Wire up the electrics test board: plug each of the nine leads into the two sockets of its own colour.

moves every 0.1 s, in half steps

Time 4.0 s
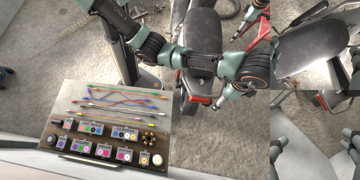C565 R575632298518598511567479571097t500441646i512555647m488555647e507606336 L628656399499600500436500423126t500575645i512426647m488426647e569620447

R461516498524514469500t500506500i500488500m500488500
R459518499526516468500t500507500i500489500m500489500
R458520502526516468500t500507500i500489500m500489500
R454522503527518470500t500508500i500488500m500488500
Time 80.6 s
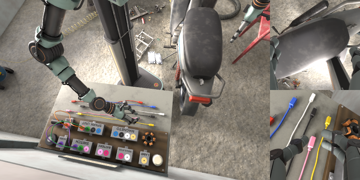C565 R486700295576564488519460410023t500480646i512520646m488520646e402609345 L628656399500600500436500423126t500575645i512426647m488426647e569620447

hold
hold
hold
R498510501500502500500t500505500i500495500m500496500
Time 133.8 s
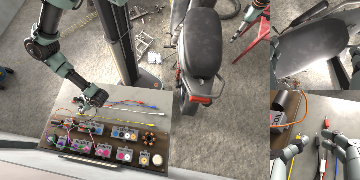C565 R402696312425565510497482598023t500480646i512519646m488520647e398606348 L628656398500600500436500423126t500575645i512426647m488426647e569620447

R492540497553480499500
R495530498533488498500
R498524501517494500500
R498514501
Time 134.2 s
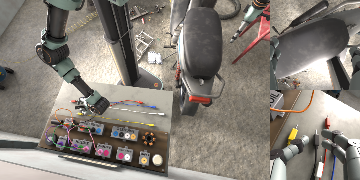C565 R401703312424563518490461591023t500480646i512519646m488520647e406612346 L628656399500600500436500423126t500575645i512426647m488426647e569620447

hold
hold
hold
R500494504499492498500
R498492507501484497500
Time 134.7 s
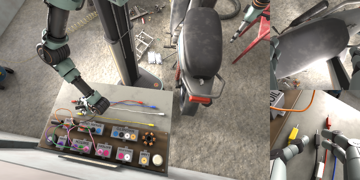C565 R401703312424563518489461591023t500480646i512519646m488520647e406612346 L628656399500600500436500423126t500575645i512426647m488426647e569620447

R497492514501476497500
R494492517501472497500
R495496515499476498500
R497500510499482498500
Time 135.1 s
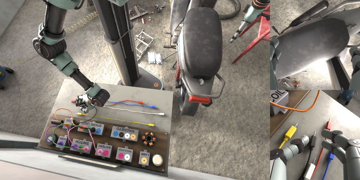C565 R400701314424564503471461587023t500480646i512519646m488520647e402610353 L628656399500600500436500423126t500575645i512426647m488426647e569620447

hold
hold
hold
hold
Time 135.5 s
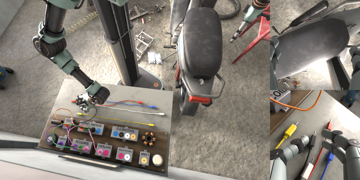C565 R400702314424565500467461586023t500480646i512519646m488520647e402610354 L628656399500600500436500423126t500575645i512426647m488426647e569620447

R496498501
hold
R496498501
hold
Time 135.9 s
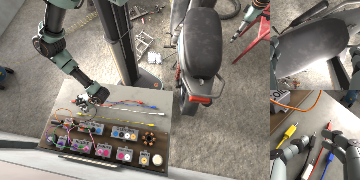C565 R400701314424565500467461586023t500480646i512519646m488520647e402610354 L628656399500600500436500423126t500575645i512426647m488426647e569620447

hold
hold
R500512500t500506500i500496500m500495500
R500524500
R500526500t500506500i500496500m500495500
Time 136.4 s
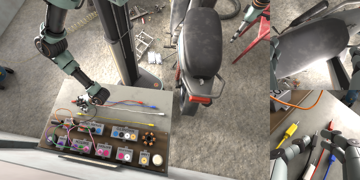C565 R400704314424565500467461586016t500484646i512517646m488517647e403611354 L628656399500600500436500423126t500575645i512426647m488426647e569620447

R501518502t500506500i500495500m500495500
R499512503t500506500m500495500
R499506503t500505500i500495500m500495500
R499504503500500500500t500499500i500495500m500499500
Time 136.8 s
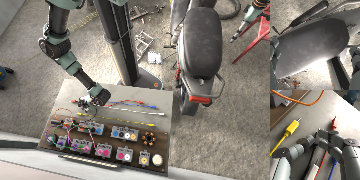C565 R400706314423564500467461586006t500491645i512513646m488514647e406613355 L628656399500600500436500423126t500575645i512426647m488426647e569620447

Ri500495500
Ri500495500m500499499
Ri500495500
Rt500503499i500497499m500494498
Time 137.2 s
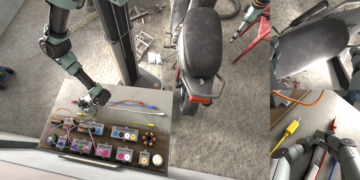C565 R400707314423564500467461586003t500491645i512507647m488514647e406613355 L628656399500600500436500423126t500575645i512426647m488426647e569620447

Rt500514494i500490495m500486495
Rt500523487i500484490m500478490
Rt500525485i500483490m500476489
Rm500474488
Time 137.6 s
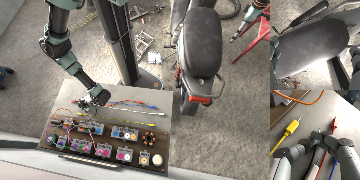C565 R400707314423564500467461586000t500494643i512500643m488514647e406613355 L628656399500600500436500423126t500575645i512426647m488426647e569620447

Rt500522487
R497498503t500521487m500473487
R499482503497500499500
R501464502491504499500t500519489i500489494m500475488
